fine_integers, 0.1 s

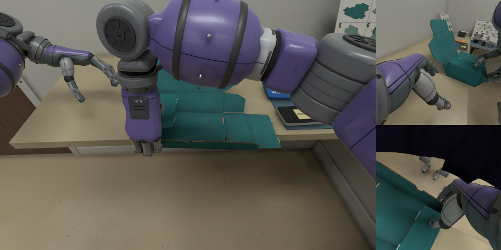R 484 68 827, 48 0 -88, -88 4 -48, 48, tips 15 15 124, 21 78 125, 4 78 125, -12 79 122. L 611 240 852, -45 -47 -76, -65 76 -8, 80, tips 16 0 125, 21 -95 127, 4 -94 125, -12 -94 121. Base. Head 0 47. Camera 207 0 1144, 68 0 -73, 0 -100 0
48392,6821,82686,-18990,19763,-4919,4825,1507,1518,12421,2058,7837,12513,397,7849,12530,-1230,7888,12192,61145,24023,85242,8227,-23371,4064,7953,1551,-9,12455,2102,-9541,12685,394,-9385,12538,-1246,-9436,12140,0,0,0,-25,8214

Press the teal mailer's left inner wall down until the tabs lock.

48355,6806,82402,-19034,19830,-4846,3336,1594,2261,12370,2158,7736,12514,450,7744,12526,-1231,7868,12189,61703,22884,85159,9372,-21758,4449,8057,1539,-202,12514,2104,-9980,12530,429,-9298,12538,-1249,-9340,12141,-2,7,0,-28,8213
